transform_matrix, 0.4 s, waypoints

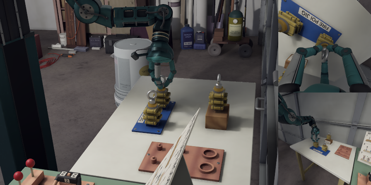R 494 145 101, 1 1 -100, -23 97 1, 13, tips 0 -15 152, 13 8 152, -12 7 152. Base. Camera 1071 -977 647, -47 78 -42, 87 49 -5
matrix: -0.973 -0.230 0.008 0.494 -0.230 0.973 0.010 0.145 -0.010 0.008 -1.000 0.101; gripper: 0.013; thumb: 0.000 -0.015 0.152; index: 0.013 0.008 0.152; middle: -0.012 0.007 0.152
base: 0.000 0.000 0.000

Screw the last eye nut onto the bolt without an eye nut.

matrix: -0.746 0.666 0.002 0.494 0.666 0.746 0.005 0.145 0.002 0.005 -1.000 0.101; gripper: 0.000; thumb: 0.000 -0.001 0.145; index: -0.003 -0.002 0.142; middle: 0.006 -0.003 0.141
